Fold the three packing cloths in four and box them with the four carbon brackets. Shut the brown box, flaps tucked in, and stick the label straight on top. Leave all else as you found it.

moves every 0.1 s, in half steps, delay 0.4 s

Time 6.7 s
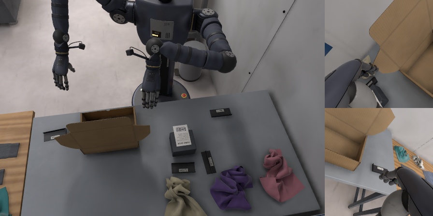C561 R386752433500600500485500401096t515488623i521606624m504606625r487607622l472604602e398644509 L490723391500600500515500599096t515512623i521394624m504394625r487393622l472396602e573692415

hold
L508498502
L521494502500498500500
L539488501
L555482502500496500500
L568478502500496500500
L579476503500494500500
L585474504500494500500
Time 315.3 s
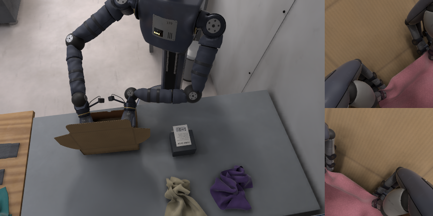C561 R425782361523594474517470406000t514537625i522550626m504551626r487547622l472549609e394724471 L458782365492586450506551586000t515463624i521449626m503450625r487454622l472451609e545746409

hold
hold
Rt505532485i497483492m500492496r500501500l500501501 Lt503470486i498519491m502508496r500498500l500498501
Rt503517493i498495497m500500498r500508501l498507501 Lt502484494i499506497m501499499r500493500l499493501
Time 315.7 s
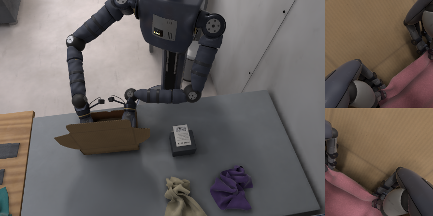C561 R425785361521595476519472406000t514537625i522550625m504551626r487547622l472549609e395724470 L458785365492587452506549587000t515463624i521449626m503450625r487454622l472451609e545747410

Rt502499499i499510501m500510500r500513501l499515501 Lt500502499i500492499m500489500r499484500l499484501
Rt501492500i499514501m500513500r500514500l501515500 Lt499509501i500487500m500489500r500487500l500481501
Rt502489501i500517501m500512500r500510500l503507499 Lt499511501i500487499m500487500r501493499l501489500
Rt500491501i500508499m500506500r500506499l501505499 Lm500493501r501494500l501496499
Rt500497500i500502499 Lt500503500i500498500m500497500
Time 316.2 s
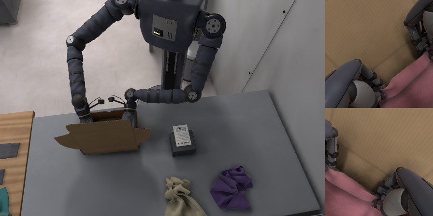C561 R425785361521595477520472406000t514537625i522550626m504551626r487548622l472550609e395724470 L458785365492587452506549587000t516463624i521449626m504450625r487453622l472450609e545747410

Ri500498499m500499500
Rl500501500 Lm500501500
hold
hold
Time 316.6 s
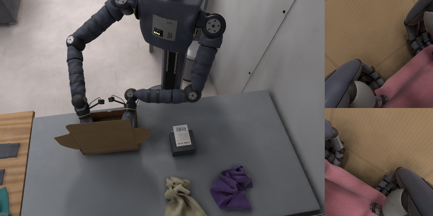C561 R425785361521595477520472406022t515529625i521567626m504565625r487564622l473564609e395724470 L458785365492587452506549587022t514471625i521434625m504435625r488438621l472433610e545747410

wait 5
R502490501 L500490500
R502478501 L500480500
R499464502 L500466500e503488486
R499456502 L501456503e503486484
R496446509 L502446510502500501500e503488486
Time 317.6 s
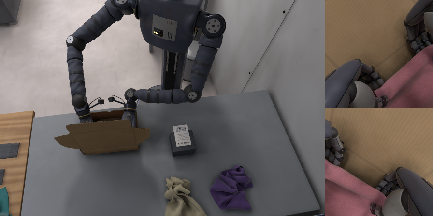C561 R425785361521595477520472406021t515529624i521565625m504565625r487565621l472567609e395724470 L458785365492587452506549587022t515472624i521435625m504435625r488435622l472433609e545747410

R494440517502500501500 L503442517504500502500e504488487
R490440524505498498500 L504442524508504506500
R488444530508496497500 L505444531512506508500
R488446534511494496500 L506446534513506506500
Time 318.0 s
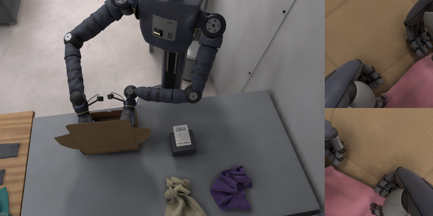C561 R425777362521595476520472406021t515529624i521565625m504565625r487565621l472567609e393721471 L458777366491587452506549587022t515472624i521435625m504435625r488435622l472433609e545745407

R488448534511494496500 L506448534513504506500
R487454531508496497500 L505452531511504505500
R490458526507496499500 L502460528509504504500
R492468521505496498500 L503470521507504504500e498492495
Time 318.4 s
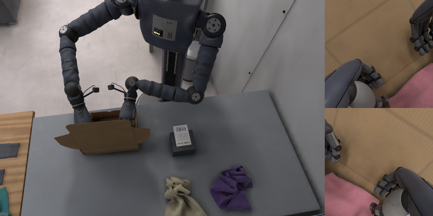C561 R422765368522595481521476405021t515529624i521565625m504565625r487565621l472567609e388715475 L459765372486590458506543590022t515472624i521435625m504435625r488435622l472433609e547743405

R494478513505498498500 L502478514505502503500
R497490505 L501488507
hold
hold
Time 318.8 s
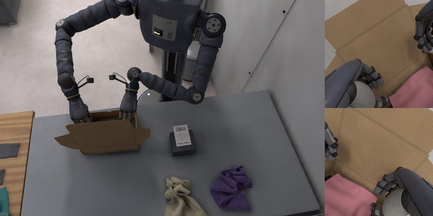C561 R420756373524596486523481405021t515529624i521565625m504565625r487565621l472567609e385710480 L459756378482592464508537592022t515472624i521435625m504435625r488435622l472433609e547743405

R505500512 L505500503t500504500i500496500m500496500r500496500l500496500
R510498525500502500500 L510498507500502500500t500505500i500495500m500495500r500495500l500495500
R517496542500504500500 L517498515500504500500t500504500
R525494554499504497500 L522496519499506497500
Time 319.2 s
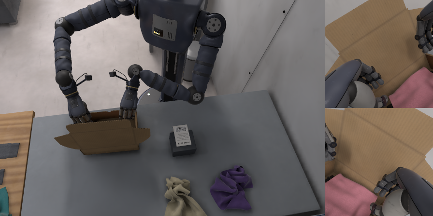C561 R419753375525596489524483405021t515529624i521565625m504565625r487565621l472567609e384708481 L459753380481592467508535593022t515472624i521435625m504435625r488435622l472433609e547742404

R530494566499506497500 L527494522499506497500
R533496574501506498500e486482560 L528494525499506497500
R536496577501506498500e489480559 L530496526499506497500
R535494575501506498500e492482558 L531496524500506496500
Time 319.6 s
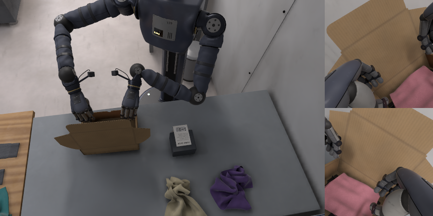C561 R422753382525596488522482404021t515529624i521565625m504565625r487565621l472567609e383707485 L462753382480592467510535593031t515476624i521430625m504431625r488430622l472428609e549743404

R531496569501506498500e494482553 L527494522500506496500
R526496560501504498500 L523496520499506497500
R520496545501504498500 L517498515
R516498530 L513498511501502498500
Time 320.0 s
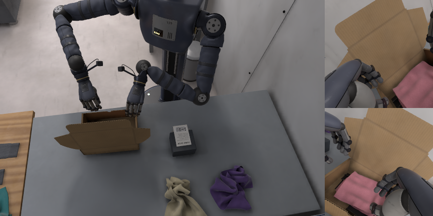C561 R429752397526596487517482403021t515529624i521565625m504565625r487565621l472567609e380704498 L468752387481592467515536592031t515476624i521430625m504430625r488430622l472428609e554744404

R508500515 L506498505501502498500
hold
R500500500
hold
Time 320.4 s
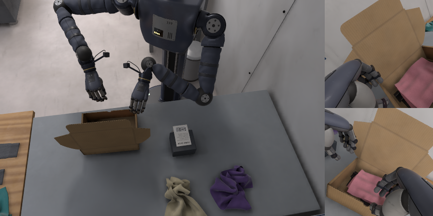C561 R434751408526595486514482403021t515529624i521565625m504565625r487565621l472567609e379701508 L472751391481593467519536591031t515476624i521430625m504430625r488430622l472428609e557744404

hold
B500500507
B500500521
R501500498 L503500499 B500500537
R504500495 B500500550
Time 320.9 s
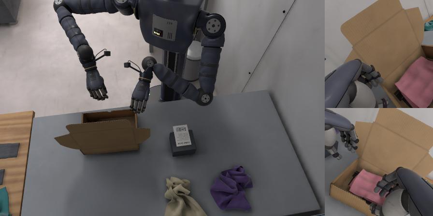C561 R435751410526595486514482403021t515529624i521565625m504565625r487565621l472567609e379700510 L473751391481593468520536591031t515476624i521430625m504430625r488430622l472428609e558744404

L506502496 B500500560
B500500568
B500500573
B500500575
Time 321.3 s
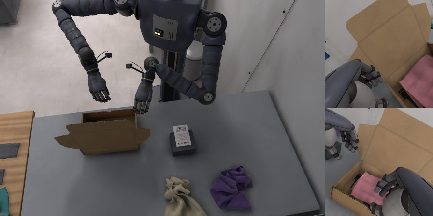C561 R440751406527595487519482404021t515529624i521565625m504565625r487565621l472567609e379700502 L479751389483593467515536592031t515476624i521430625m504430625r488430622l472428609e563744406

B500500572
B500500567
B500500558
B500500548
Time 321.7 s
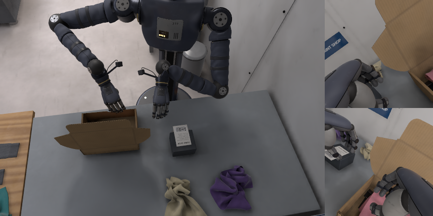C561 R460751391529595493537482409021t515529624i521565625m504565625r487565621l472567609e381701474 L502751383490593464497535593031t515476624i521430625m504430625r488430622l472428609e581744416

L497498501 B500500534
B500500519
R497500501
R495500502 L496500500
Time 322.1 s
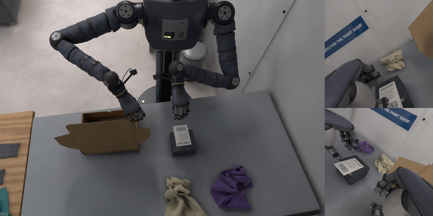C561 R483751382530595499555482418021t515529624i521565625m504565625r487565621l472567609e389701447 L525751382497593463478535591031t515476624i521430625m504430625r488430622l472428609e596744430

hold
hold
hold
R508500502t500497500i500502500m500503500r500503500l500503500 L511502492
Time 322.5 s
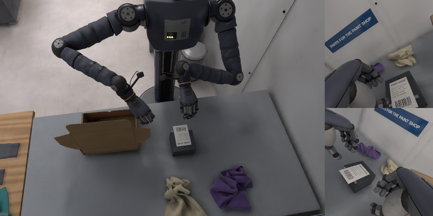C561 R491751380530595501560482422021t515529624i521565625m504565625r487565621l472567609e393701439 L533751383499593463472535589031t515476624i521430625m504430625r488430622l472428609e601744435

R516500503497502501500 L520502481502502501500
R527500504495504502500t500498500 L535504470
R535500506492504503500 L546506460502502501500
R543500508491504505500 L556508449502504501500
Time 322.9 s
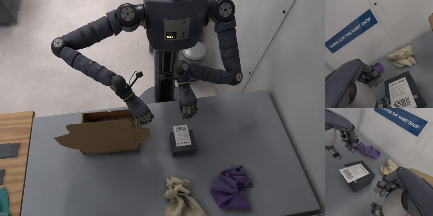C561 R490751380530595501560482422021t515529624i521565625m504565625r487565621l472567609e392700439 L532751383500593463472536589031t515476624i521430625m504430625r488430622l472428609e600744435

R547498508491504505500 L563508444502506501500e558476513
R551498509491506505500 L567510441503504504500e556474512
R551500509489506504500 L565508440503504504500e549476513
R550500507490504502500 L565508440502504501500e543478512
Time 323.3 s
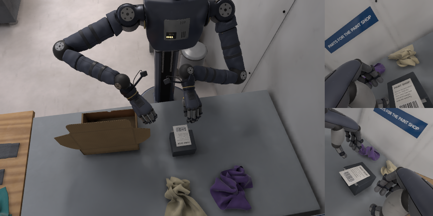C561 R495751381529596497559480421026t515526624i521567625m504567625r487568621l472570609e394703436 L539752377499593464473534590031t515476624i521430625m504430625r488430622l472428609e606743437

R548498501490504502500 L566508443502504501500e541476511
R547498500492506503500 L570510447502504501500
R547498499492506503500 L573510451502504501500
R546498493492504503500 L576510459502506496500
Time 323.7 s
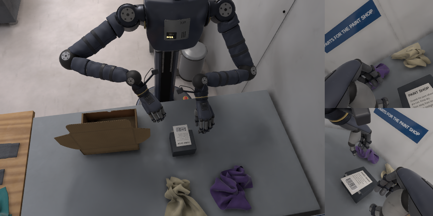C561 R504751382526596491556477421026t515526624i521567625m504567625r487568621l472570609e401711429 L550754366497594466475532591031t515476624i521430625m504430625r488430622l472428609e618738439

R543498490492502503500 L577510464503506495500
R538498485494502504500 L579508465501506494500
R537498484495504502500 L580508468501506494500
R537496483495504502500e542510474 L582510469501506494500e531472513
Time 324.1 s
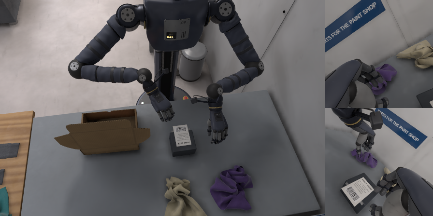C561 R515750382523596482553472420026t515526624i521567625m504567625r487568621l472570609e410718421 L567756353495595468479530593031t515476624i521430625m504430625r488430622l472428609e626733442

R539496484493502501500e542506474 L582512469503506495500
R540496482493502501500 L580510468503504495500
R538496481495504502500 L579510470500504496500
R538496481495504502500 L580510468501506494500
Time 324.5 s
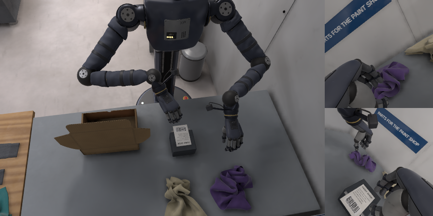C561 R524750379521595478552470420026t515526624i521567625m504567625r487568621l472570609e420722415 L583758345498595470484529594031t515476624i521430625m504430625r488430622l472428609e633729445

R537496483495504502500 L579510470501506494500
R537496484495502502500 L571508473500504496500
R531496486496502500500 L562506477500504496500
R523498489496502500500 L546506483502504496500
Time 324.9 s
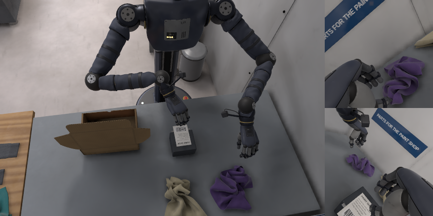C561 R532749375520594473551467421026t515526624i521567625m504567625r487568621l472570609e429724410 L601761338500596472489528595031t515476624i521430625m504430625r488430622l472428609e637724446

R514500494 L531504486
R506498496 L515502492
hold
hold
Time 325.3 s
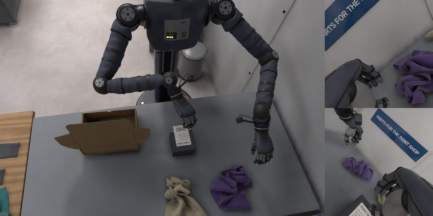C561 R540748371518594469550465421026t515526624i521567625m504567625r487568621l472570609e438726407 L616763332503596472494528596031t515476624i521430625m504430625r488430622l472428609e639720446

hold
L495504502503500499500t501496500i500502500m500501500r500504500l500504500
L491512500504498500500t501488498i500506499m500503499
L485522499509496500500t500496500i500502500m500501500
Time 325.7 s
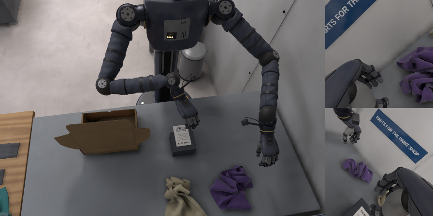C561 R542748370518593468549464421026t515526624i521567625m504567625r487568621l472570609e441726406 L621763330503596473495527596031t515476624i521430625m504430625r488430622l472428609e638719445

L478528500513494502500t501489497i500506499m500504499
L473534500516494503500t500503501i500501501m500503501e479500474
L471538499518494504500t500497500i500502500m500501500
L474540498519492503500t499506501i500499500m500501500
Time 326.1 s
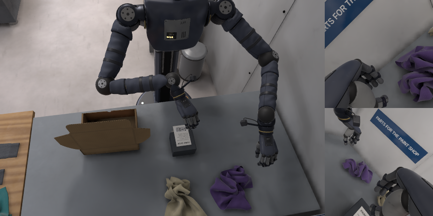C561 R542748370518593468549464421026t515526624i521567625m504567625r487568621l472570609e441726406 L619765330504597475494525597022t515469624i521434625m504432625r488433622l472432609e638719444

L473544500519492503500i500499500
L480546499513494502500
L487546500
L493544501
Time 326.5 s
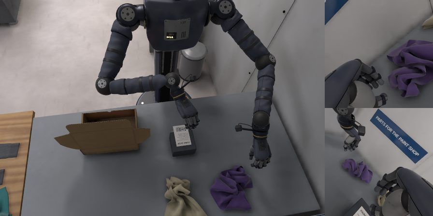C561 R542748370518593468549464421026t515526624i521567625m504567625r487568621l472570609e441726406 L615772331502599485490515598018t515468624i521436626m504435625r488434622l472432609e633720439

L496540503
L499530502
L499520502
L500510500
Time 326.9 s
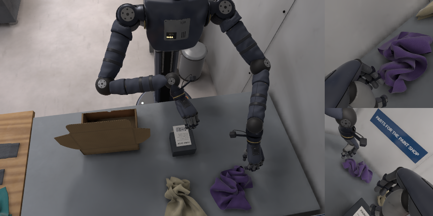C561 R541748370518593468549464421026t515526624i521567625m504567625r487568621l472570609e441726406 L610783331501600495486505599022t515472624i521435625m504435625r488434622l472432609e627723435

hold
hold
hold
hold
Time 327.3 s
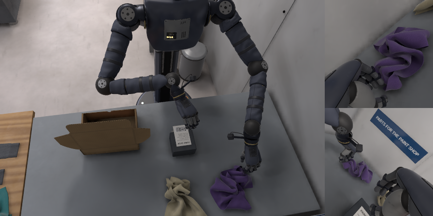C561 R542748370518593468549464421026t515526624i521567625m504567625r487568621l472570609e441726406 L610789331502600495486505599022t515472624i521435625m504435625r488434622l472432609e625726435

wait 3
L502506501
L499514502
L497518501
L497516501
L497516501
L497516501
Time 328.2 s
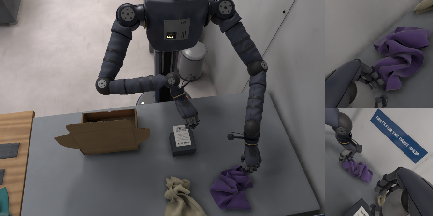C561 R542748370518593468549464421026t515526624i521567625m504567625r487568621l472570609e440726406 L610789331502600494486506599022t515472624i521435625m504435625r488434622l472432609e625726435

hold
L500504500
hold
hold
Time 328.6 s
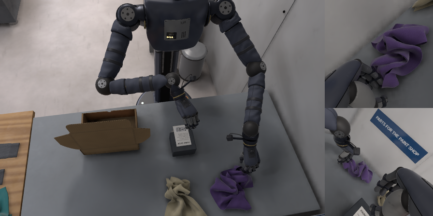C561 R542748370518593468549464421026t515526624i521567625m504567625r487568621l472570609e440726406 L610793331502600495486506599022t515472624i521435625m504435625r488434622l472432609e623728435

hold
hold
L500502500
L500504500
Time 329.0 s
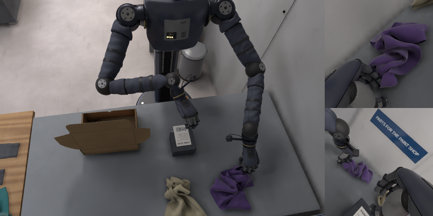C561 R542748370518593468549464421026t515526624i521567625m504567625r487568621l472570609e441726406 L610794331502600495486506599022t515472624i521435625m504435625r488434622l472432609e623728435

L499504502
hold
L500502500
hold
L500502500
Lt500500501
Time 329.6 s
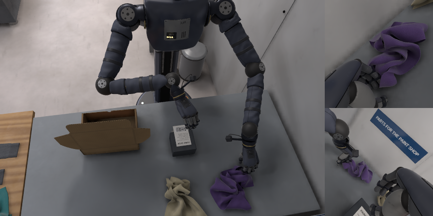C561 R542748370518593468549464421026t515526624i521567625m504567625r487568621l472570609e441726406 L609795332502600495486506599022t515472624i521435625m504435625r488434622l472432609e622728435

hold
Lt501500501
Lt501495500i500505500m500504500r500505500l500505500
Lt500494500
Lt500494500i500506500m500504501r500506500l501506500
Lt500494500i500506500m500505500r500506500l501506500
Lt500494500i500506500m500505500r500506500l500506500
Lt500494500i500506500m500506500r500506500l500505500
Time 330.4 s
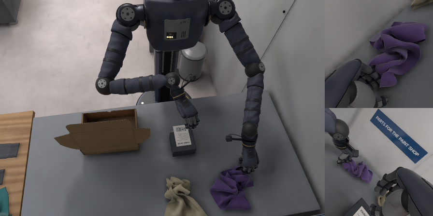C561 R542748370518593468549464421026t515526624i521567625m504567625r487568621l472570609e441726406 L609795332502600495486506599018t515470625i521437626m504437625r488436622l472435609e622728434

Lt500494500i500506500m500505500r500506500l500505500
Lt500493500i500506500m500505500r500506500l500506500
L501504498t500492499i500507498m500506499r500506500l500506500
L501506498t500492499m500505500r500505499l500505500
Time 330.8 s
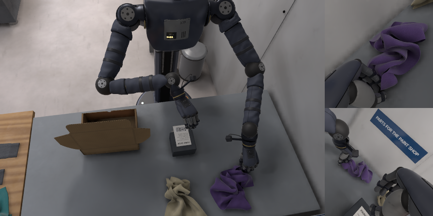C561 R542748370518593468549464421026t515526624i521567625m504567625r487568621l472570609e440726406 L609795332502600495486506599005t515463625i521444626m504443625r488443622l472442609e622728434

Lt500495498i499504499
L502506501t502482495i499510497m500504499
Lt504469487i498516493m501507496
Lt506458480i497522490m501509495
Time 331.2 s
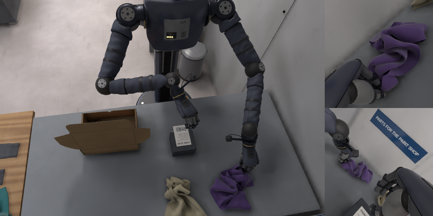C561 R541748370518593468549464421026t515526624i521567625m504567625r487568621l472570609e440726406 L609795331501600494486506599000t515461626i522448626m504449625r488450622l472448610e622728434

hold
hold
L500506500
hold
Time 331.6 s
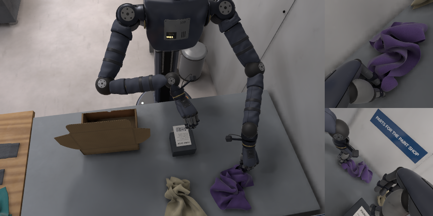C561 R541748370518593468549464421026t515526624i521567625m504567625r487568621l472570609e440726406 L609795331501600494486506599000t513458626i520448626m504452625r488453621l472451609e622728434

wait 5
L500500500
L500492500
L500480500498500499500
L498460499496500500500
L493444501496500500500
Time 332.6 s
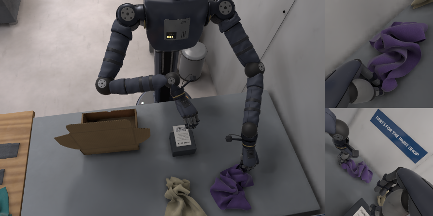C561 R542748370518593468549464421026t515526624i521567625m504567625r487568621l472570609e441726406 L609795331502600494486506599000t513456625i522449626m504452625r488453621l472451609e622729434

L491432500496502500500
L493426501496502500500
L494422499494500499500
L493422501494500499500
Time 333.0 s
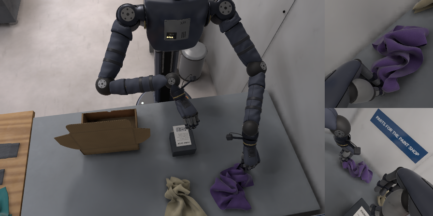C561 R542748370518593468549464421026t515526624i521567625m504567625r487568621l472570609e440726406 L609789331502600493486507599000t513456625i522449626m504452625r488453621l472451609e624728435

L490422506494500499500e524472505
L491422509491502500500
L493422514487502498500
L493424519481504497500
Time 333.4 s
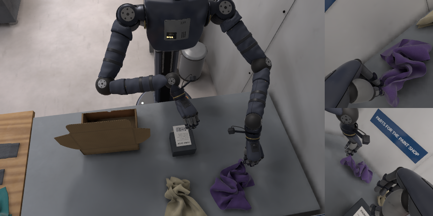C561 R542748370518593468549464421026t515526624i521567625m504567625r487568621l472570609e440726406 L608774331502599488486512598000t513455625i522450626m504451626r488453621l472451609e629724437

L492424521481504497500
L492426521482504496500
L490424520484504497500
L490426520484502497500
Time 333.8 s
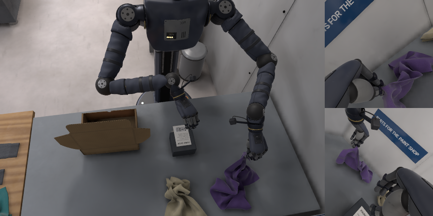C561 R542748370518593468549464421026t515526624i521567625m504567625r487568621l472570609e440726406 L606757333503598480487520597000t513455625i522450626m504451626r488453621l472451609e635719439

L492426521484502497500e521478517
L492426521484504497500
L492424521484504497500
L492426521484504497500
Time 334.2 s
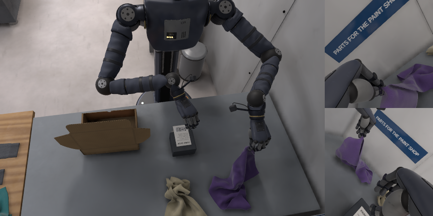C561 R542748370518593468549464421026t515526624i521567625m504567625r487568621l472570609e440726406 L605743337505595469491532594000t513454625i522450626m504451626r488453621l472451609e640716445

L492426521484504497500
L492424521481502497500
L492426521482502496500
L492426521484504497500
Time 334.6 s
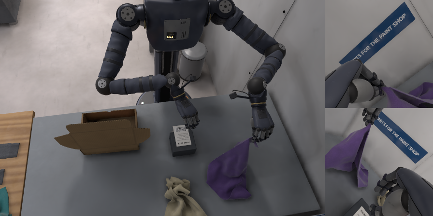C561 R542748370518593468549464421026t515526624i521567625m504567625r487568621l472570609e440726406 L603725341507589456494545589000t513454625i522450626m504451626r488453621l472451609e644712448

L492426521484504497500e512474508
L494426522487504496500
L493426523487504496500
L490426524487502496500
